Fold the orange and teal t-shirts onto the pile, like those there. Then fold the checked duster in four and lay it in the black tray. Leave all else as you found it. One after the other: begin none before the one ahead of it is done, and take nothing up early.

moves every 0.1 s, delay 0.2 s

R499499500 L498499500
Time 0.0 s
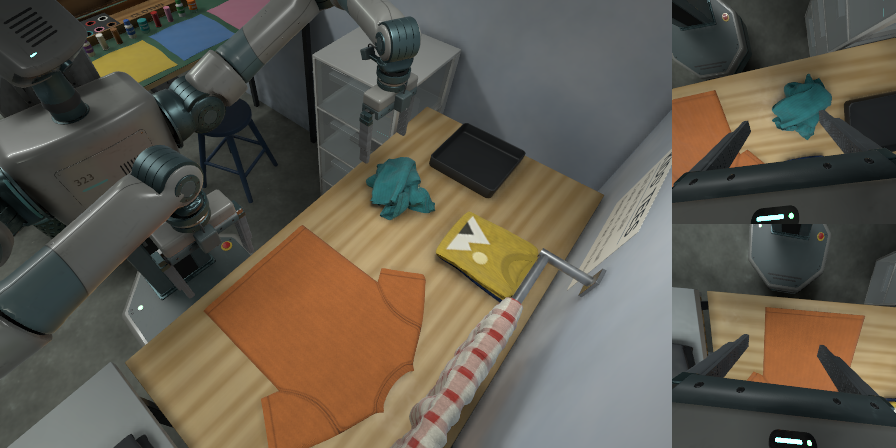C555 R442659336500600500571500570128e387602272 L528657421499600500571500570128e491593498

hold
L499499501
L500498502500499500500
L501498504499498500500
L501498505499497500500
L502498506498497499500
L502498508498496499500e497504506
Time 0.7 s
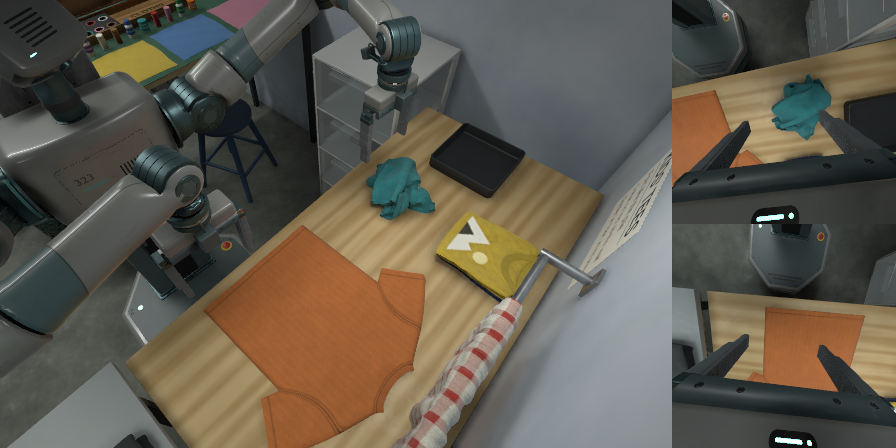C555 R442659336500600500571500570128e387602272 L529657422499600500570501571128e491593498

L503498509498495500500e496505508
L504498510497495500500e496506508
R498499500 L504499511497494500500e497509509
L505500512497494500500e497511511
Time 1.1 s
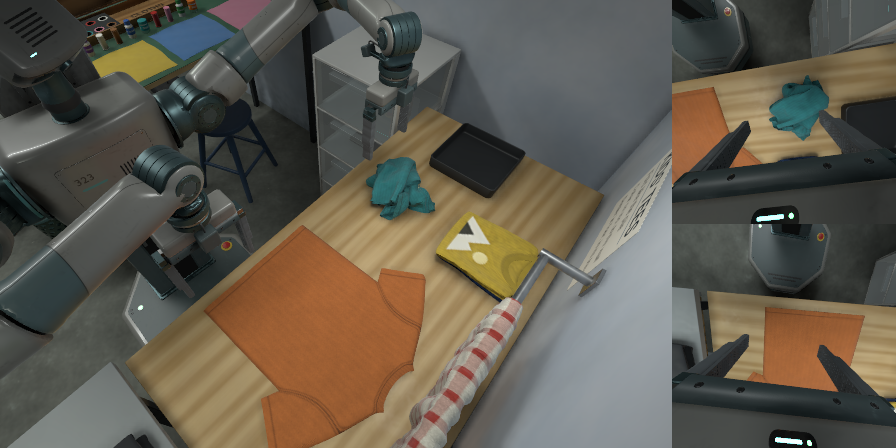C555 R442659336500600500571500570128e387603272 L530657424500600497567502574128e490596501

L505500512497493500500e497513511
L505501512496493500500e497514511
L505502512496492501500
L506502512495492501500
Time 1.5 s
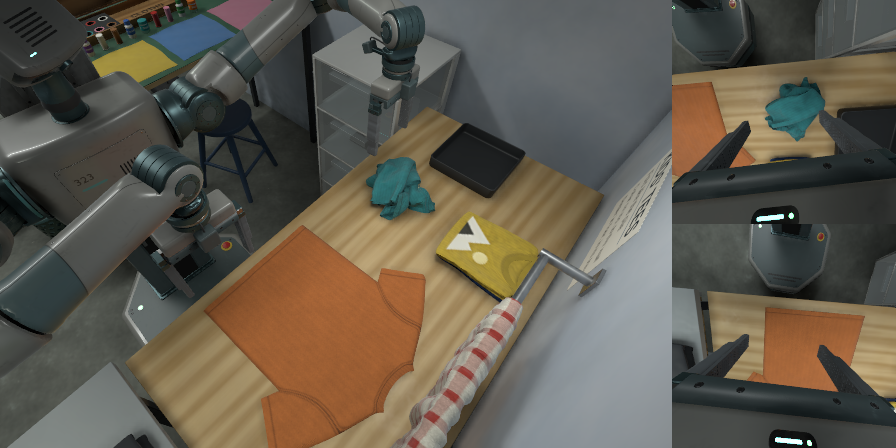C555 R442658336500600500571500570128e387602272 L532657428500600493562506579128e488600505

L506504511495492501500
L506505510495492501500
L506506508495492502500
L505506507495492502500e501520506
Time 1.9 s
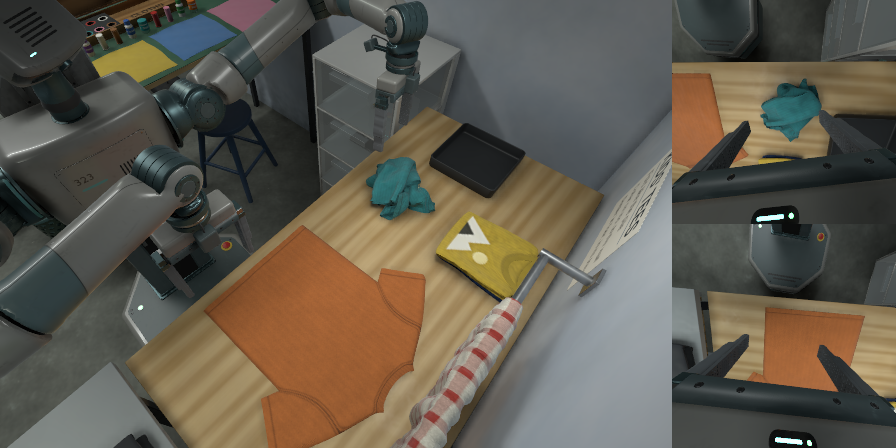C555 R442659336500600500571500570128e387602271 L535658432499599487554511584128e487607510

L505507505495493503500e502522505
L505507503495493503500e504526504
L506508500494494503500e506526501
L506508497494494503500e507528500
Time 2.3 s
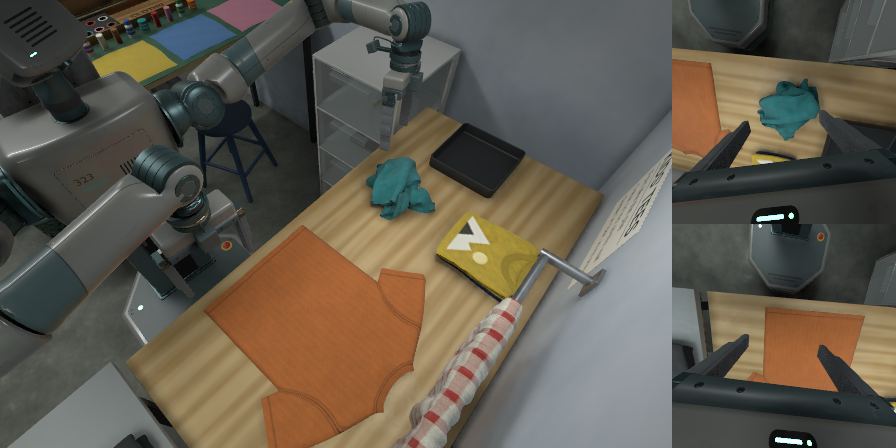C555 R442659336500600500571500570128e387603271 L537661435498598481545518587128e487614513

L506509495495494502500e508527498
L506508492495494503500e510529496
L506507489495495503500e512529493
L506506486495496503500e515527489
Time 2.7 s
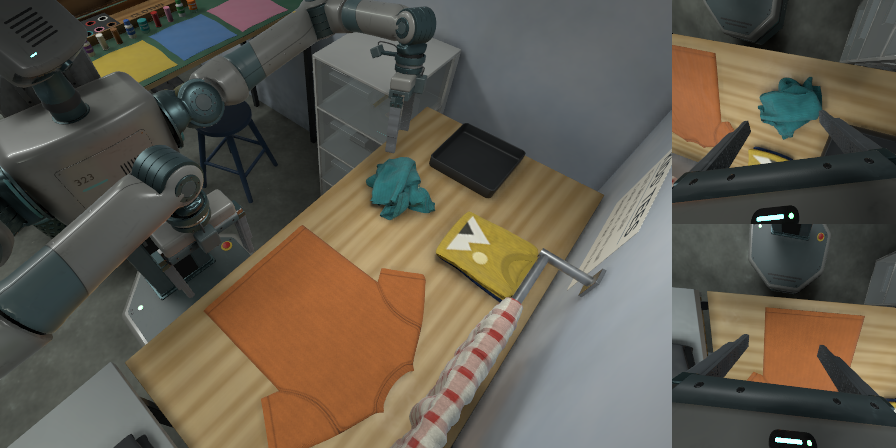C555 R442659336500600500571500570128e387603271 L540664434496596474538526589128e489622513

L506505483496497503500
L506503481497497502500
L506502478497498502500
Re501500501 L505502476497499502500e517517481
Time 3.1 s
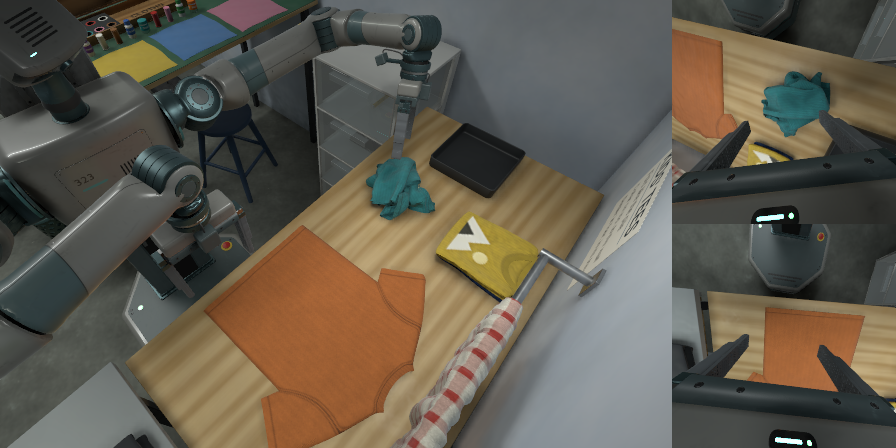C555 R442659336500600500571500570128e387603271 L542667430494594468532533589128e492631511

L504502472497500502500e519515478
Re501501500 L502503468498502502500e520511475
L500504464500503502500e522509471
Re502501501 L499504461501505502500e522506468
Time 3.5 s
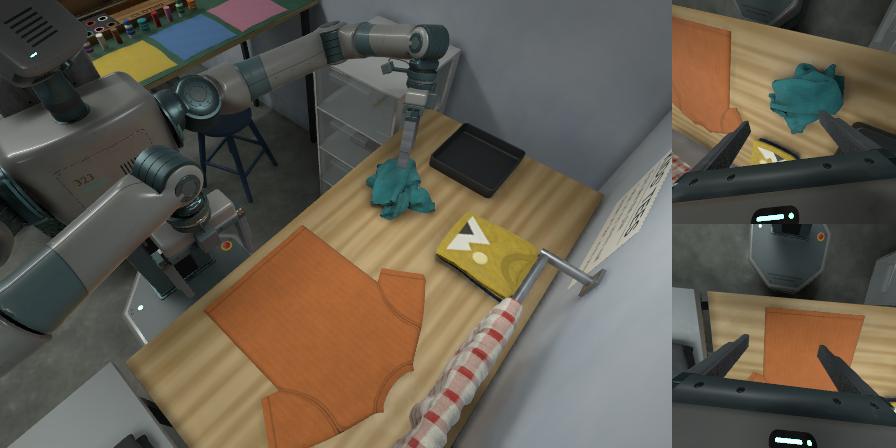C555 R442659336500600500571500570128e387602272 L545668422491593464529537588128e498637505

L496504459502507501500e523503466
L494504457502509500500e523501464
L493503457503510500500e522497462
Re501500501 L492502457504510499500e521493460
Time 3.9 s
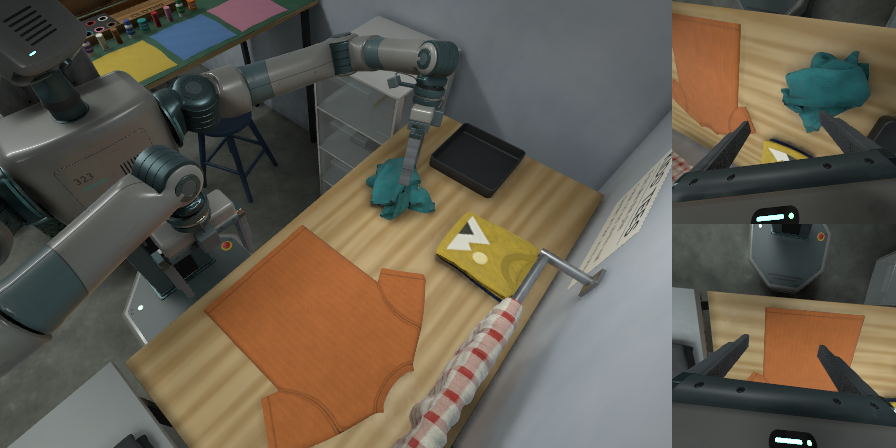C555 R442659336500600500571500570128e387602271 L545670408487593466533537587128e505639494

Re501500501 L491500459505510498500e519489460
Re501501501 L491498461506510497500e517486460
L491495464506509497500e515484461
L492494467507509496500e512481464
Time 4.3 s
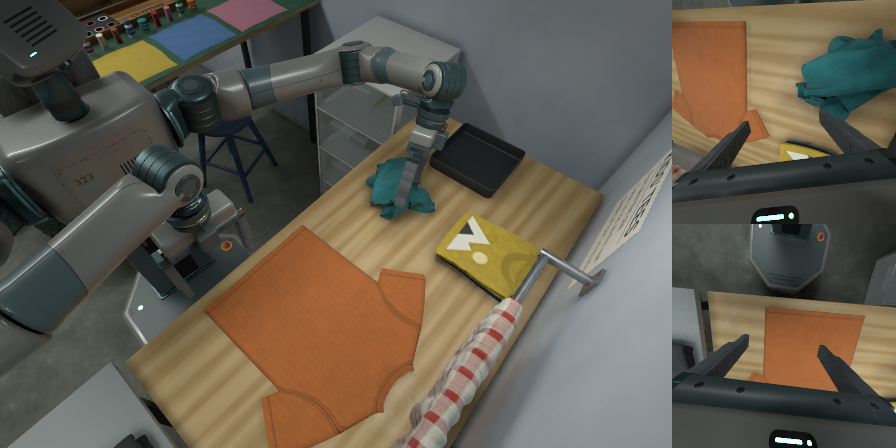C555 R442659336500600500571500570128e387602272 L542671394484595472543532584128e512637481

L492493471507508495500e510481466
L493491474507508495500e508478467
L494490477506507495500e506478470
L496489480506506495500e504477473
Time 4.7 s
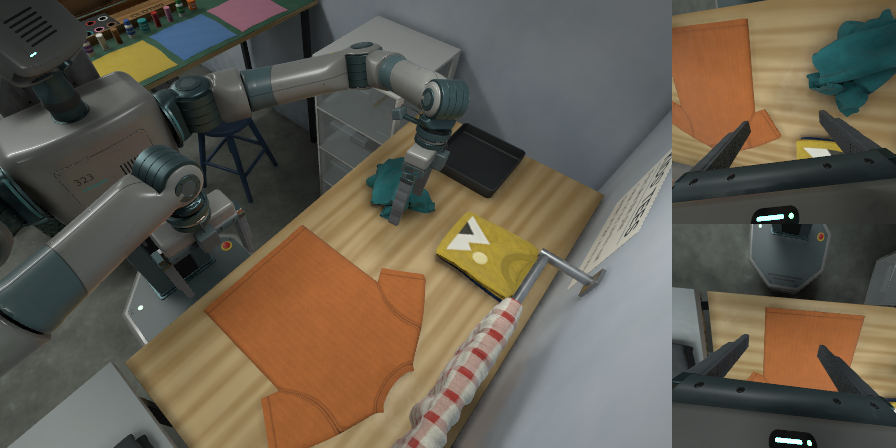C555 R442659336500600500571500570128e387602272 L540670382485597481554524581128e516631468

L497489483506505494500e503479475
L497489486506504494500e502481477
L497489488505504495500e501481479
L498489490505503495500e500482481
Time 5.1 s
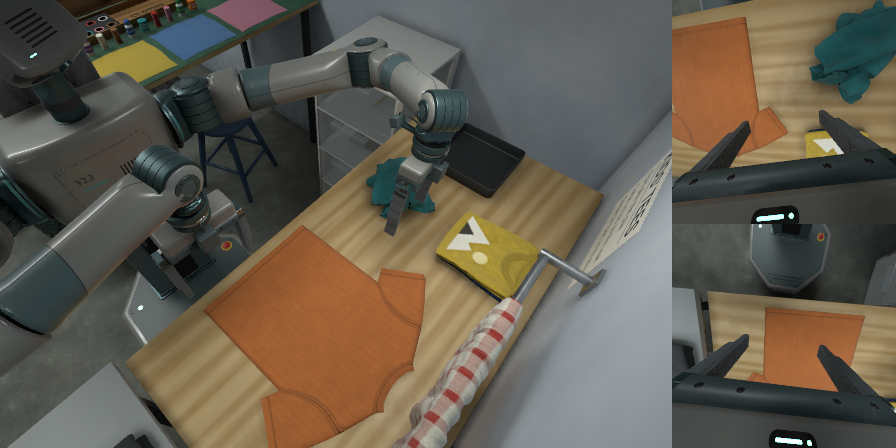C555 R442658336500600500571500570128e387602272 L539667375490599490561514578128e518623459

L498490492504503496500e499483485
L498491493504502496500e499486486
L499492495503502497500e499488488
L499493496502502497500e499490491
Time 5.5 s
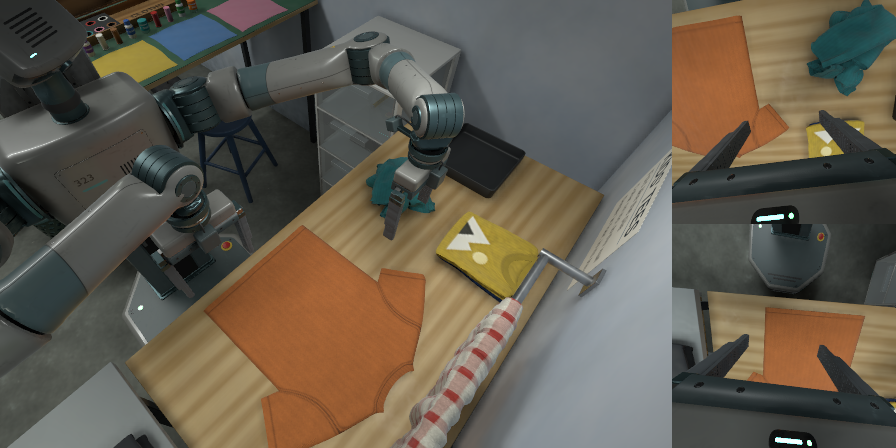C555 R442659336500600500571500570128e387602272 L538664371496600496565505576128e518616453

L499495497502501498500
L499496499
hold
hold
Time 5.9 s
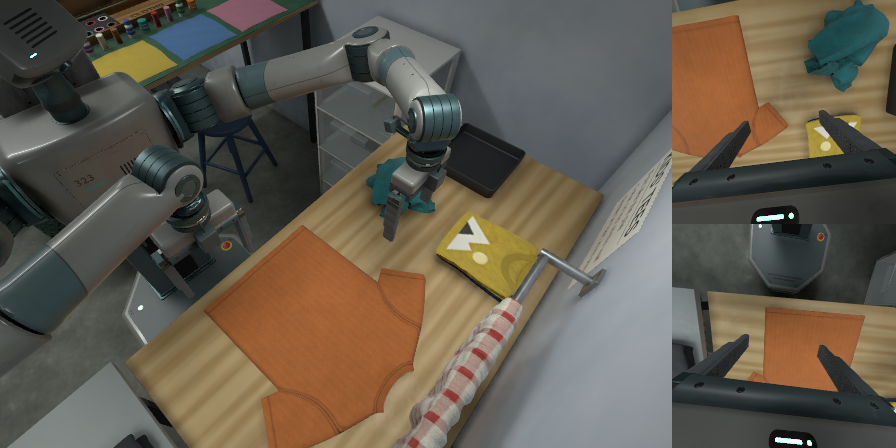C555 R442658336500600500571500570128e387602272 L538662369499600499567501575128e517612450

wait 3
L497498500
L496497500
hold
hold
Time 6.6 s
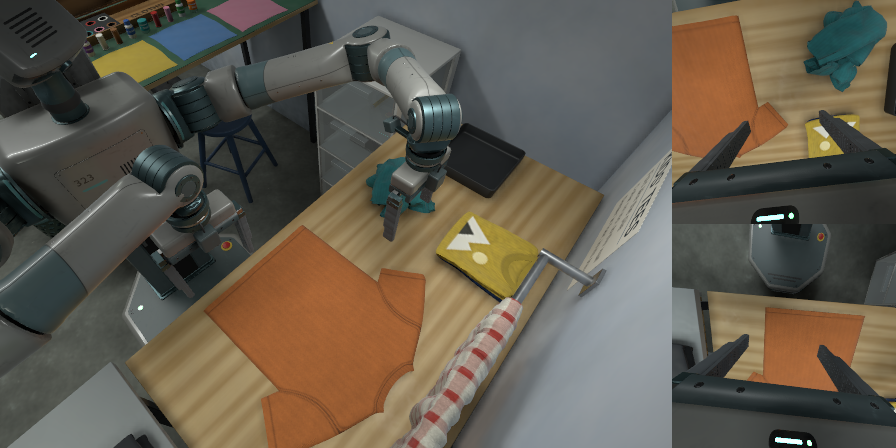C555 R442659336500600500571500570128e387602272 L538661369499600500566500575128e517612449

hold
R506502510500500500490 L501502497500500499490
R514504521500499500478 L502506495500500499478
R521508531 L504510493
R524510535500499500487 L505513492500500500487
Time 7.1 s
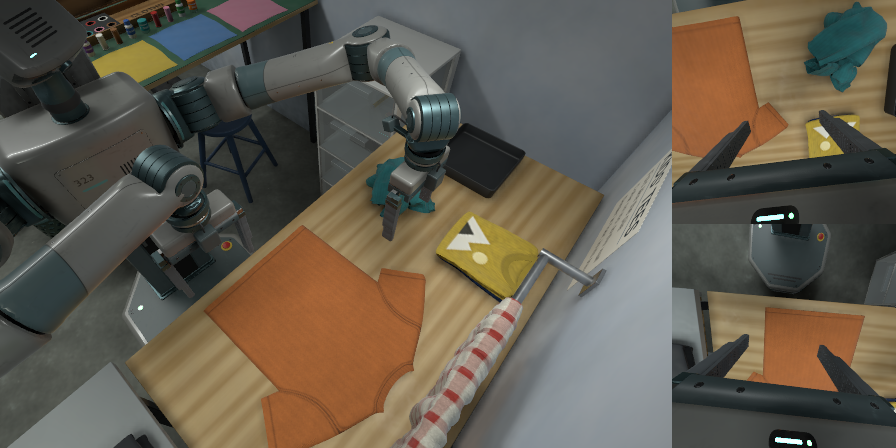C555 R442659336500600500571500570120e388602272 L538661369500600500566500575118e517612449

R526514538500499499500 L505515491
R527518541500498499485 L504518489500500500485
R529523544 L504523488
R530527545500498499486 L505527487499500499486
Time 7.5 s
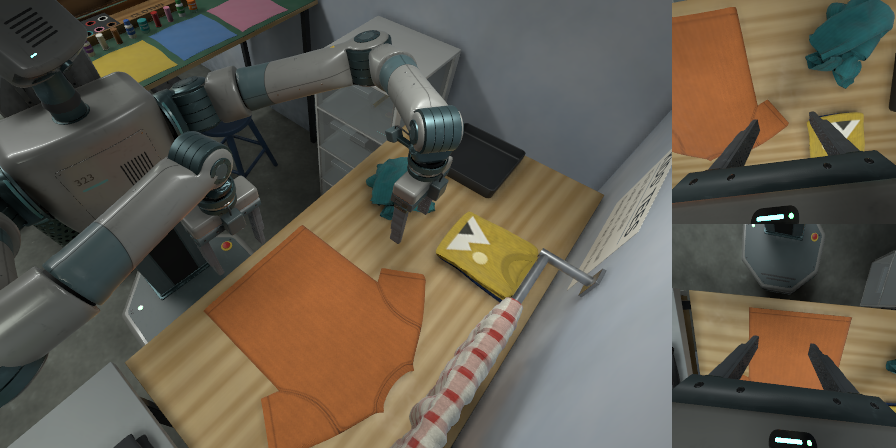C555 R451662347499600500570501571093e399603281 L540666366500600500566500575093e518614447

R531531545500498499500 L506530487
R529535544501498499488 L505533487500500499488e503512487
R527537542501498499500 L504534487
R524538538501498499492 L504535486500501500492
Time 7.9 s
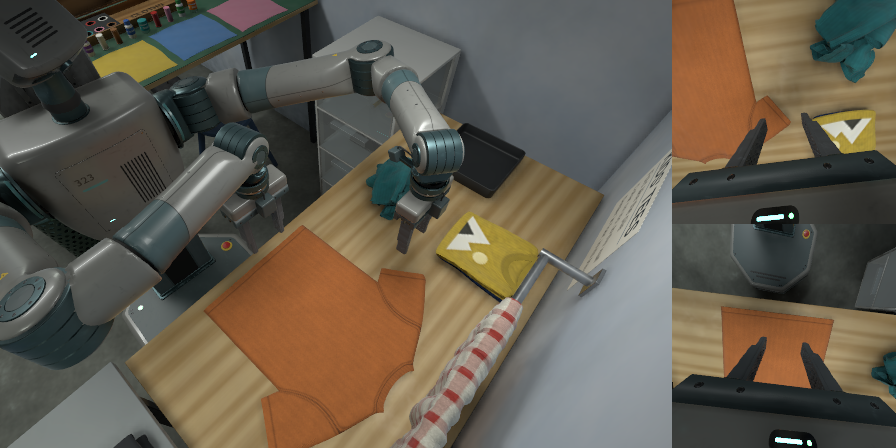C555 R462671363500600499569501573064e412608294 L542675362500600500566500575064e519618443

R520538534 L503534487
R517537529500499499495 L503533489499500500495
R514536524 L502532490
R511536520500500499496 L501530492500500499496
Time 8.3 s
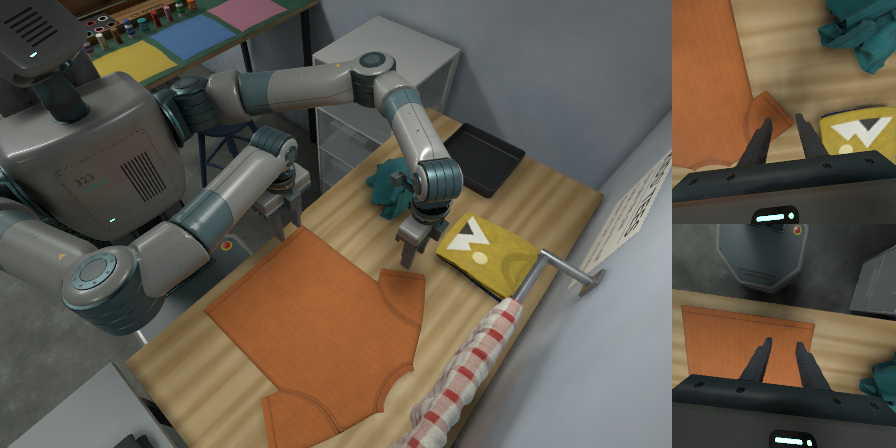C555 R471685376499600500567500574044e422616307 L544687357500600500567500574044e520622439

R508534516 L500528492500500499500
R506531513 L499525493e501511490
R504520508 L500516495e500505494
L499508498e500503496
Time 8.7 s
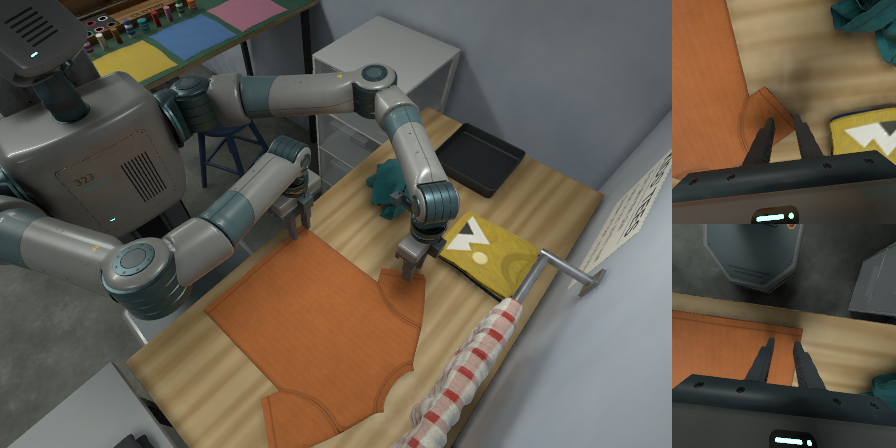C555 R476698384500600500567500574035e427624315 L545698354500600500567500574035e521628436

hold
R498499500
L499498500
hold
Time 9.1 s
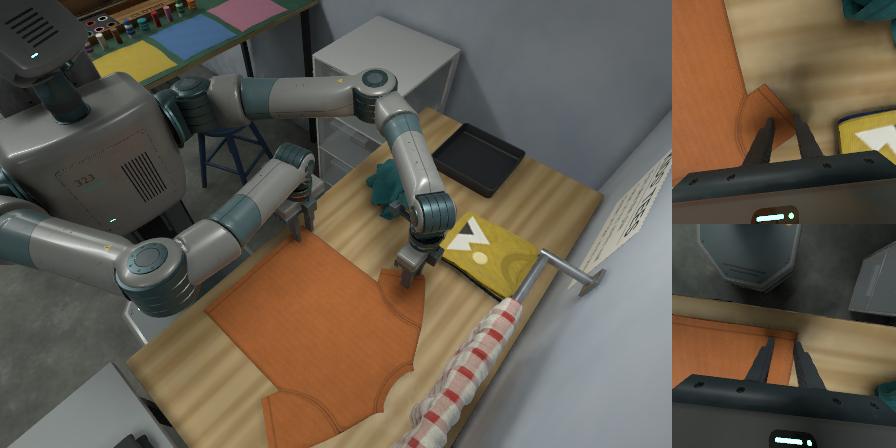C555 R477703386500600500567500574035e428628317 L545703353500600500567500575035e521629434

hold
hold
R498498500 L500498500
hold
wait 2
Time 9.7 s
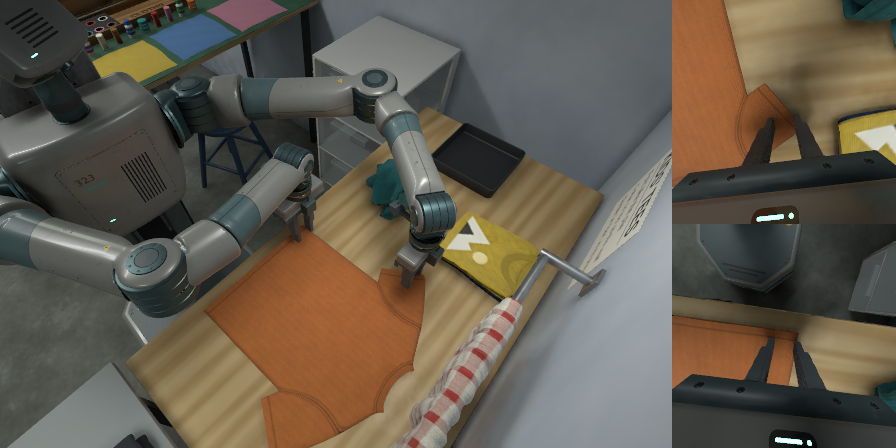C555 R477703386500600500567500574035e428628317 L545703353500600500567500575035e521629434

hold
R499500500 L498500500
R499501500 L498502500
R498502500 L499503500
R498503500 L499503500
L499503500
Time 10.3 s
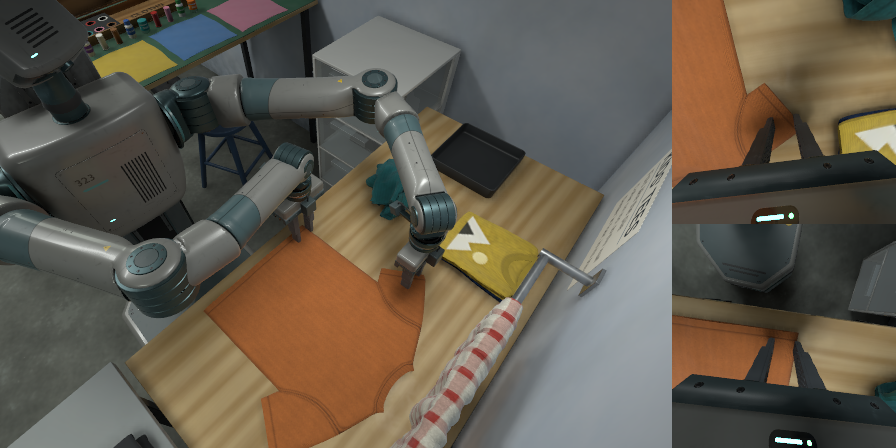C555 R477703386500600500567500574035e428628317 L545704353500600500567500575035e521629434

R499502500 L499503500
R499502500 L499503500
R499502500 L499503500
R499502500
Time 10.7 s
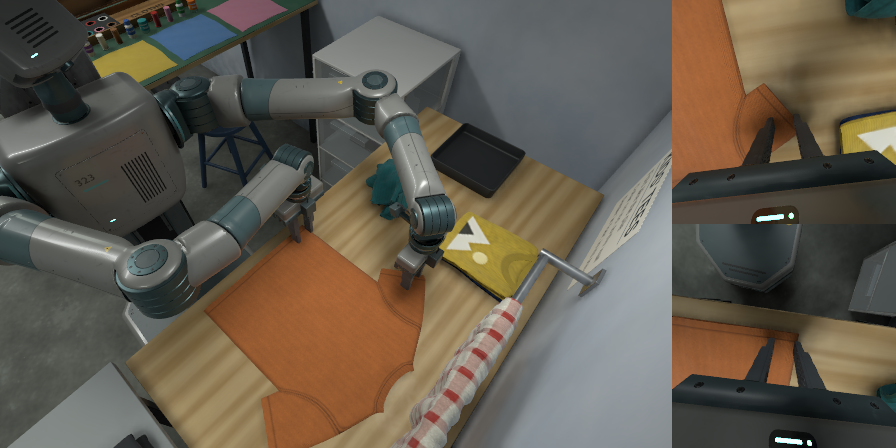C555 R477704386500600500567500574035e428628316 L545705353500600500567500575035e521630434

R499502500 L499502500
R499503500
hold
hold
hold
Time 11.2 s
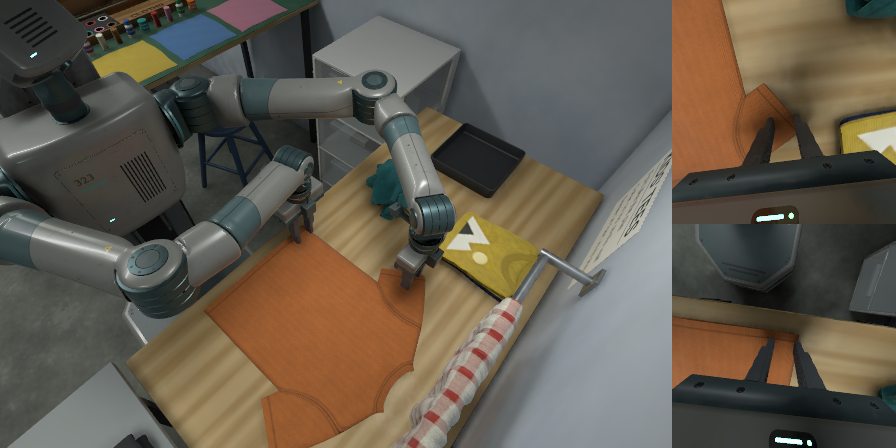C555 R477705386500600500567500574035e428629317 L545705353501600500567500575035e521630434

R498501499 L498502500
R498501498500500500494 L497502499500500500494
R497502498 L497502498
R497502498500500500495 L496502497500500500490
R496501497 L496501497
R497502497501500500495 L496502498500500500494
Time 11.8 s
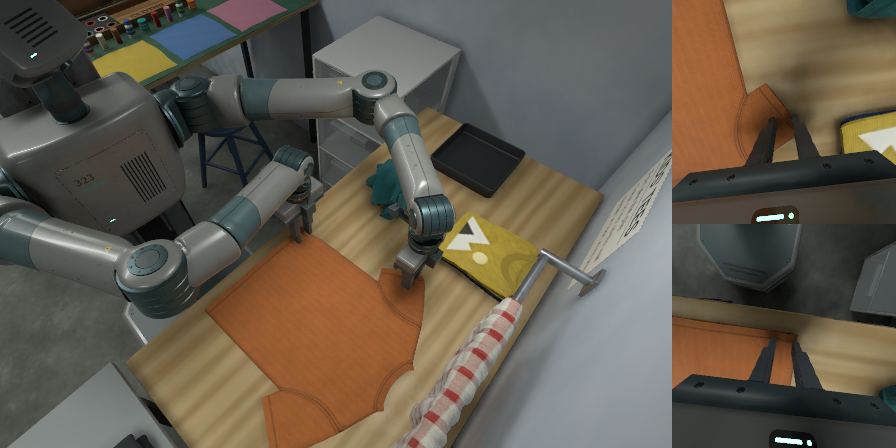C555 R476705385500600500567500574025e428629316 L545705352501600500566500575025e521630434

R496502497 L496502497
R497501497500500500495 L496502497500500500495
R496501497 L496502497
R497502498500500500496 L496502498500501501496
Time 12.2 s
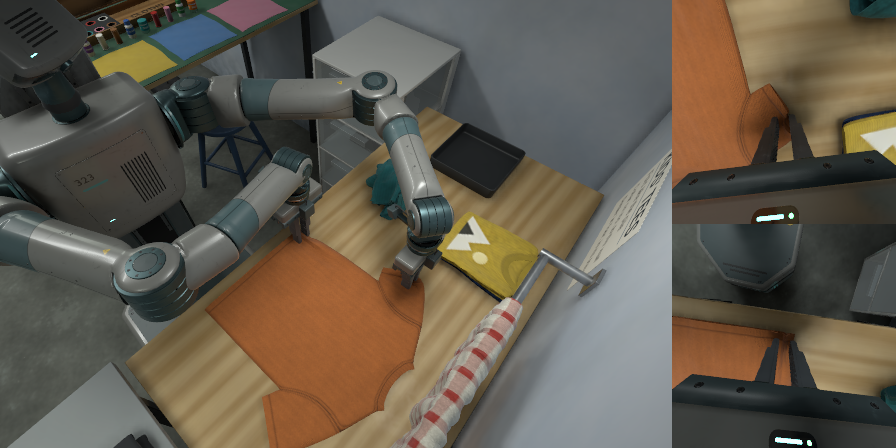C555 R476705385500600500567500574015e428629315 L544705352501600500566499575014e521630433

R497502497 L496502497
R497502497500500500497 L496502497500500500497
R496502497 L496502497500500500500
R496501497500500500495 L496502498500500500495
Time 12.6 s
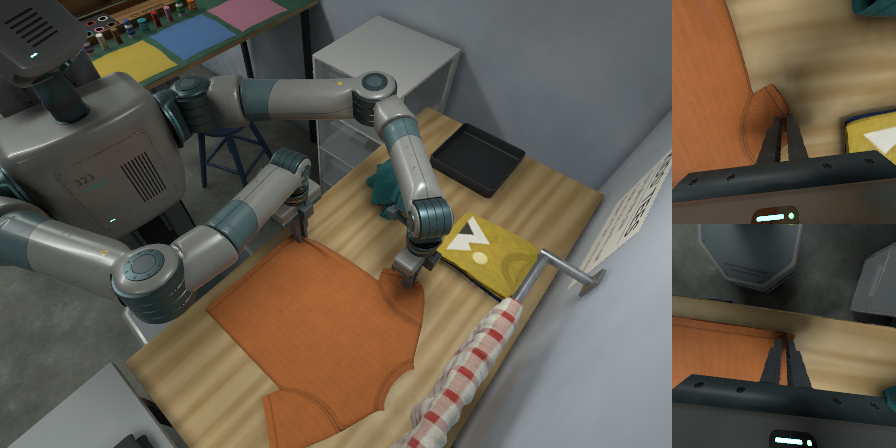C555 R475705384500600500567500574006e428629314 L543705351500600500567500574006e521630433

L497502498
hold
R498502499
hold
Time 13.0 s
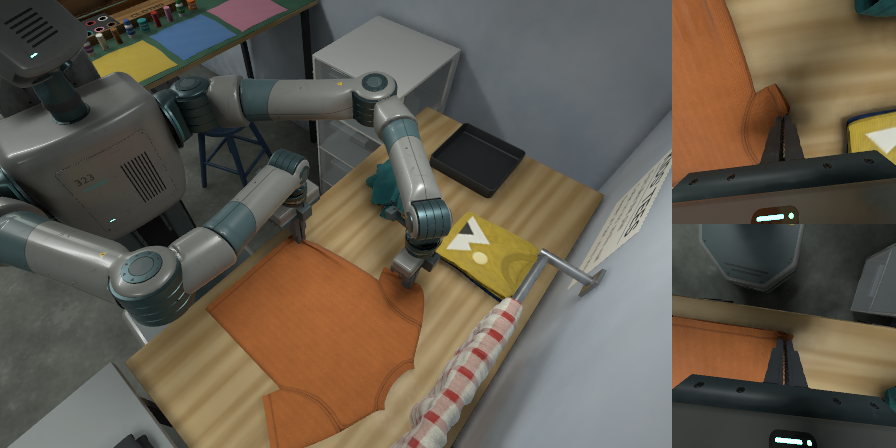C555 R474705383500600500567500574004e427628313 L543705350501600500567500575003e521630432

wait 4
R499501500
hold
hold
R498499499501500499500 L497495498501500499500
R498496499503500497500 L495486497502500497500
R497493498505500496500 L494478495503500495500
R496491497506500495500 L492472493504500494500
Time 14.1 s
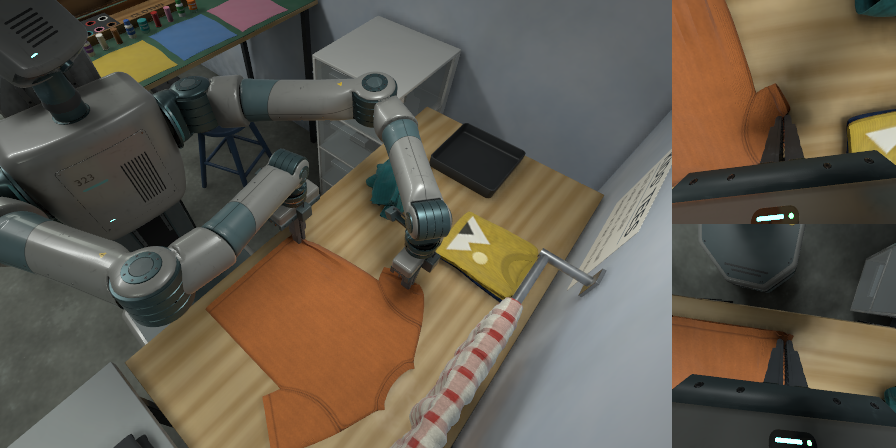C555 R474705383501600500567499574004e427628313 L543704350501600500567499575003e521630432

R496490497506500495500 L491471492504500494500
R496490497507500494500 L490471490504500494500
R495490495507500494500 L487472486505501493500
R494491494508500493500 L483471482505500492500e494481472
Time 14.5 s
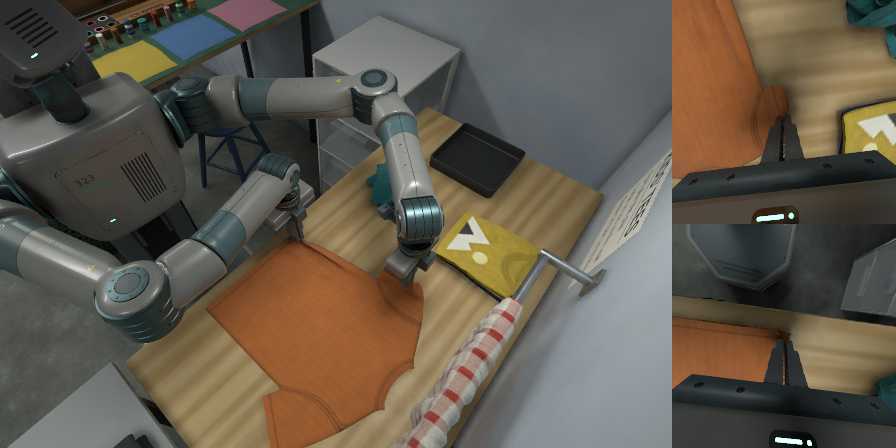C555 R474702382506600507566491574004e424628307 L540696347508600504566491574003e520626429

R492491492508500493500 L478473477506501492500e492480466
R491491491509500493500 L475475473506500491500e490481463
R490491490509500493500 L472479470506501491500e487481456
R489493489509500493500 L469481467506501491500
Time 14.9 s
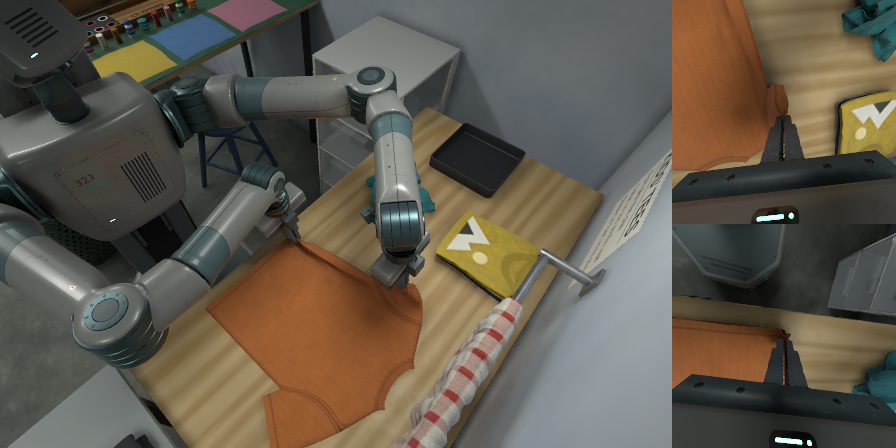C555 R472699380515598516565478573004e419629298 L535686341517598510566481573003e518619421

R488494488509500492500 L467486464506501491500
R488496488509500492500 L466491463506501491500
R488497488509500492500 L466497462506501491500
R488499488509500492500 L466502462506501491500
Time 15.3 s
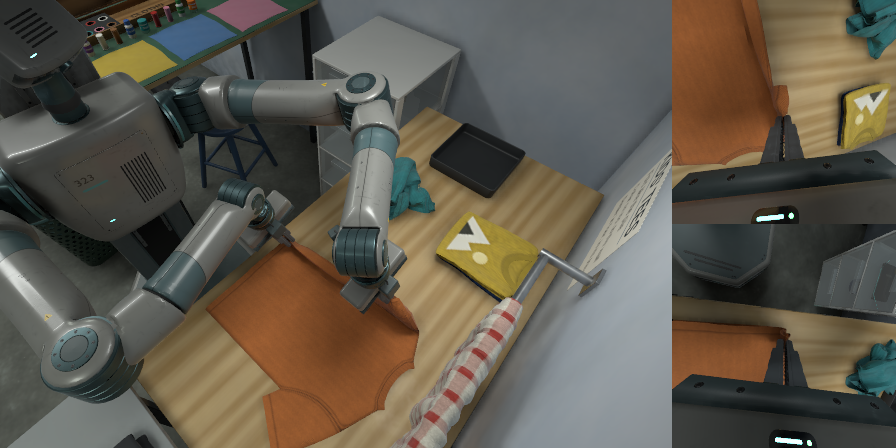C555 R468697376523594526563465570004e412633287 L524681330527595517563469571003e513613405

R489500488509500492500 L467507464506501490500
R489502489509500492500 L468510466505502490500e471503448
R490503490509500493500 L471515470505502491500e469500451
R491504492509500493500 L475519473505502492500e467499454
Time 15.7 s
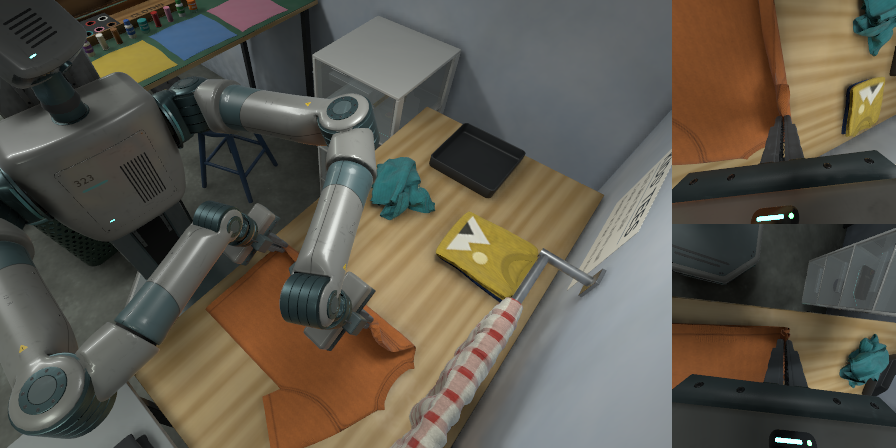C555 R465697372532588536559452565004e402639276 L513682317538589523560457567003e504612387

R493505493508500493500 L479522478505502492500e470505459
R494506495508500493500 L484523483505502492500
R496506496507500493500 L488523488505502493500
R496506498507500494500 L491524491504501493500
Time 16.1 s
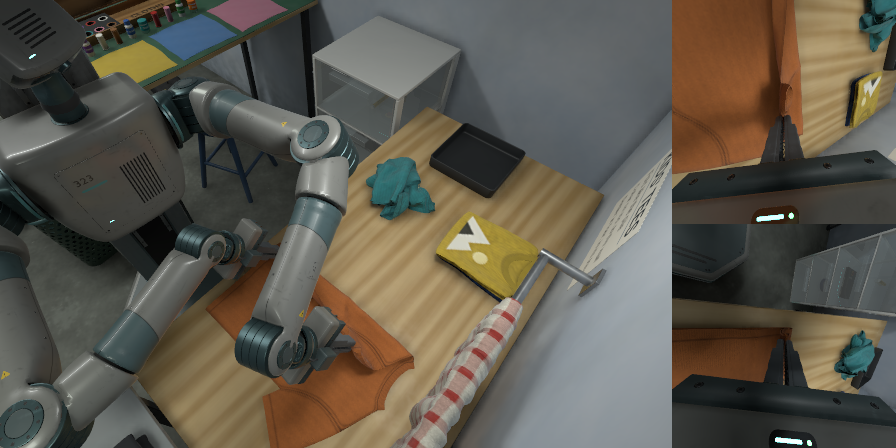C555 R462698369539581544554441560004e392647268 L505689308548583528557447563003e494612371

R497506499506500494500 L493524493504501493500
R498505499506500495500 L494524495504501494500
R499504500505500496500 L496518497503501495500
L498510499
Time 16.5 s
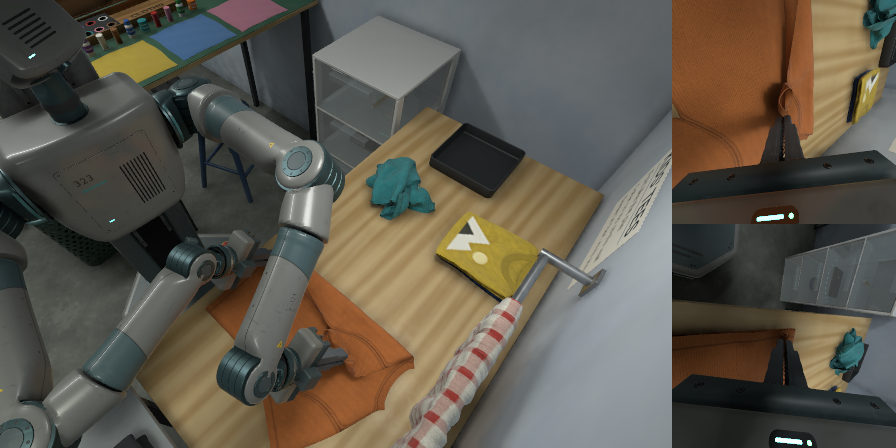C555 R461701368545574550549432555004e384656264 L502697304555578532553439559003e487618362

hold
hold
hold
hold
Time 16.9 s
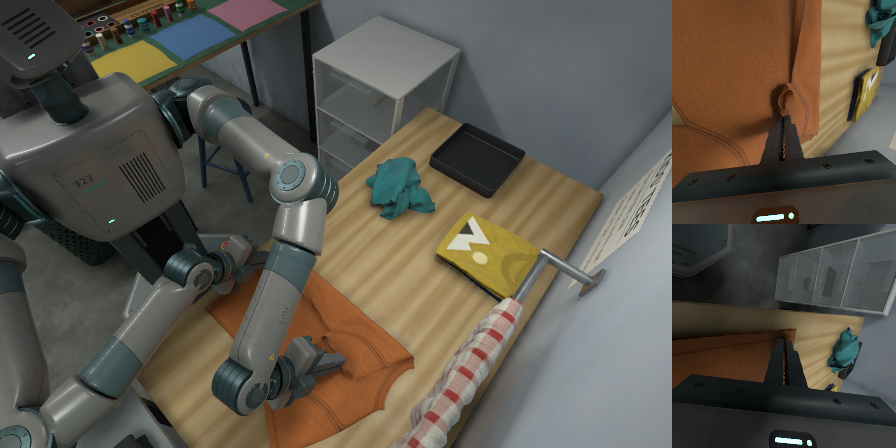C555 R461702368547571553547429552004e381660263 L501701303558575533551436557003e484622359

hold
L500499502
R500500502
L500500502
hold
R500499501
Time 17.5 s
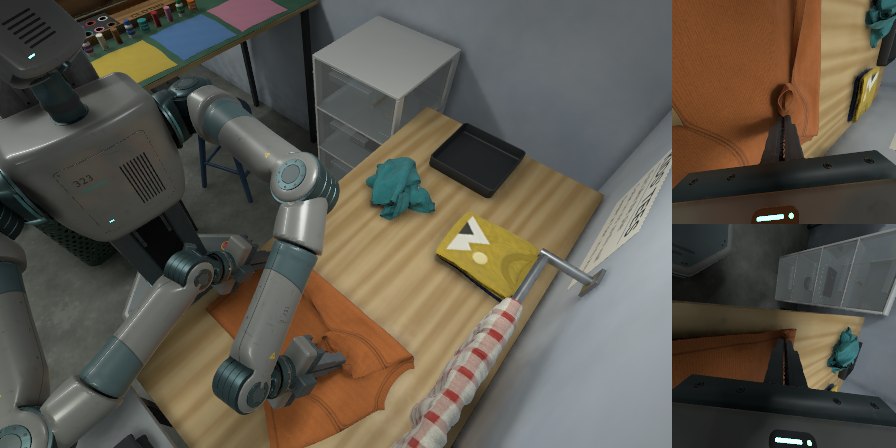C555 R461702368547571553547429552004e381660263 L501701304557575533551436558003e485622359

hold
hold
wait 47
R496495496499500500525 L496495496501500500525
R491491491499500500530 L492491491501500501530
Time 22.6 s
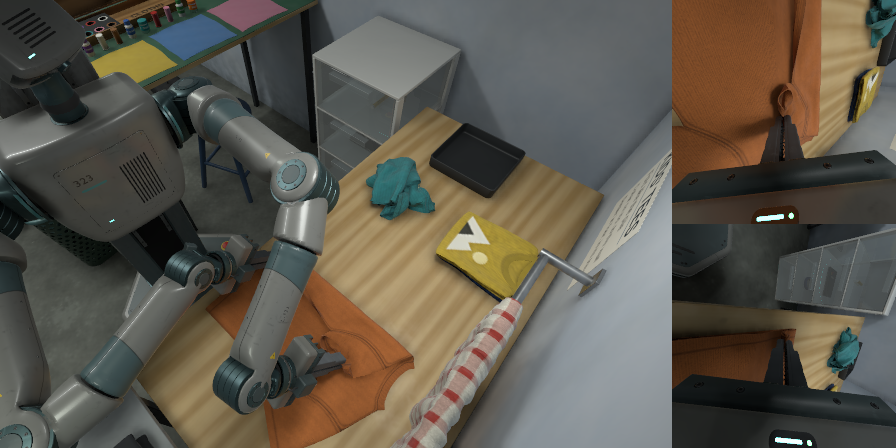C555 R461702368547571553547429552004e381660263 L501701304557575533551436558003e485622359

R486490485498500501500 L487488486500500501500
R482493482497500502500 L483489482498500502500e484497487
R481490479495500503500 L481488479497500503500
R478488477493500505500e486469488 L478486477495500505500
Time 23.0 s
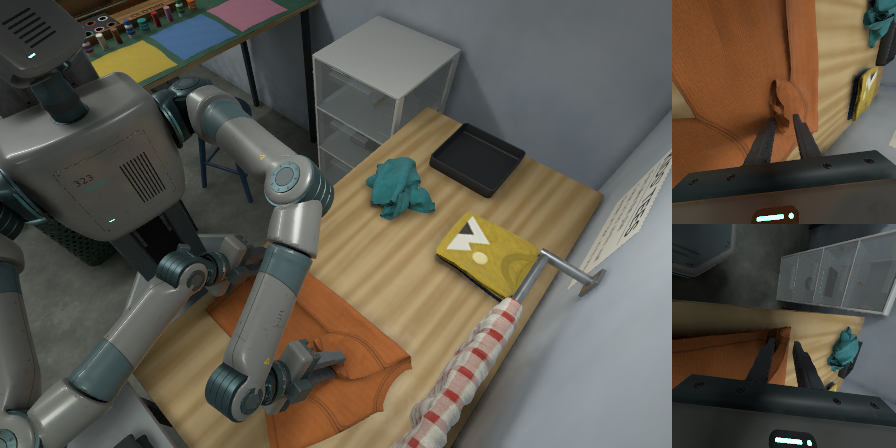C555 R458699364547572552548430553034e379658261 L498699300556576533552436557033e482622357

R476486475490500509500 L475484474493499509500
R476483474486500513500 L474481472490498513500
R475482473483499515500 L472481470488497517500
R475483473482499516500 L472482470487497518500
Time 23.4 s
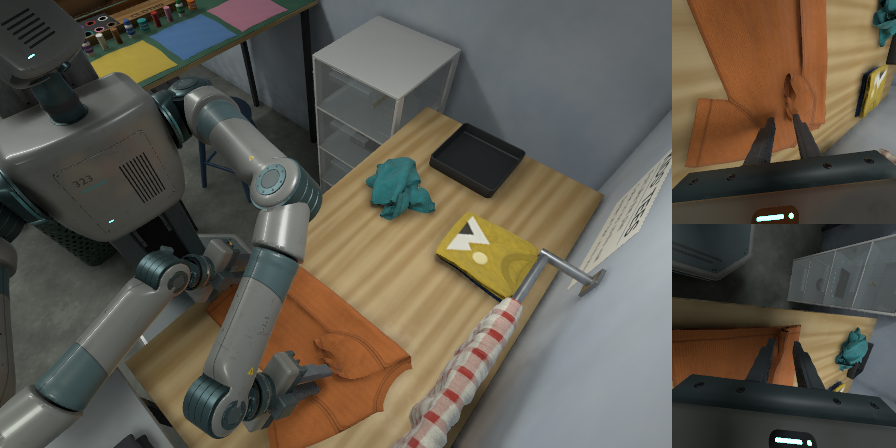C555 R450695356541579545553439559034e374648257 L490694292550581529556444561033e477619353

R474488473482500516500 L473488471487497519500
R475493473482500516500 L474493473488498519500e500504498
R477498474483500515500 L478500476489498518500
R479501476484500514500 L480503479490499516500
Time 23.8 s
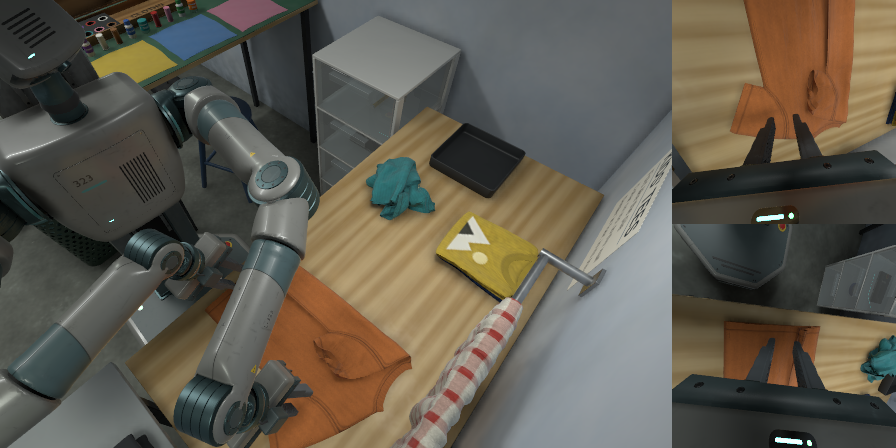C555 R441690346525593528562463569034e376630258 L481689281530594518563466570033e476618353

R480504479486500512500e509478509 L483507483491499514500
R482506481488500511500 L485508485492499513500
R485507484489500509500 L487509488493499512500
R487507486490500508500 L489509490494500510500
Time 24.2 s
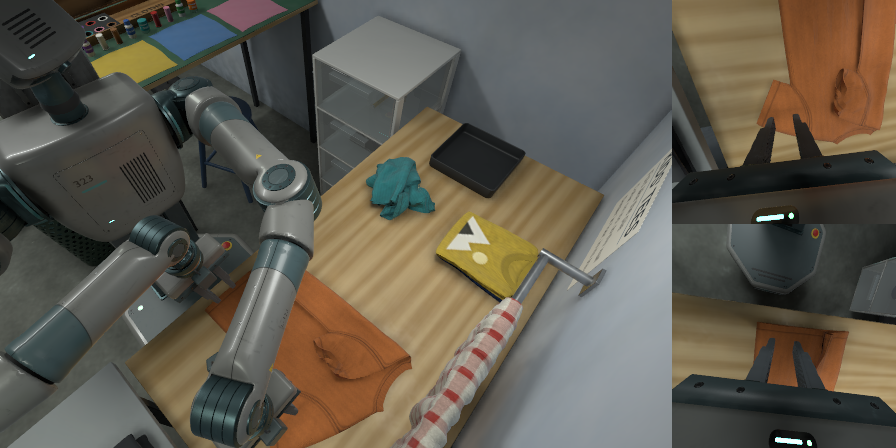C555 R434691338510599510566486574034e380620261 L474690274511599507566487574033e478621353

R491505491493500506500 L493506494495500507500
hold
L499500500
hold
